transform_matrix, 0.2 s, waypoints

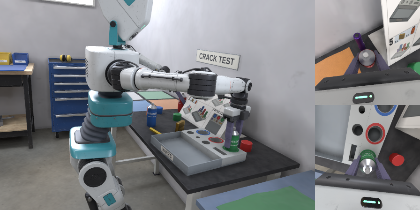R 515 -352 67, 0 0 -100, 96 29 0, 51. L 604 288 65, 58 -19 -79, -30 -95 0, 51. Base. Camera -149 -1114 489, 35 89 -28, 94 -35 8
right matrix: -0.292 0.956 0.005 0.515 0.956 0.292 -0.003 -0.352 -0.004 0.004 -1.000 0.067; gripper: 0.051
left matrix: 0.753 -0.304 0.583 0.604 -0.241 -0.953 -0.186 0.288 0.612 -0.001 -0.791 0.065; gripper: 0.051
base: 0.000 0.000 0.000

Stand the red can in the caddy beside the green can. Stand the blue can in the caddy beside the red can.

right matrix: -0.293 0.956 0.000 0.515 0.956 0.293 0.002 -0.352 0.002 0.000 -1.000 0.067; gripper: 0.075
left matrix: 0.748 -0.312 0.586 0.604 -0.248 -0.950 -0.190 0.288 0.616 -0.003 -0.788 0.085; gripper: 0.046
base: -0.001 0.000 0.000
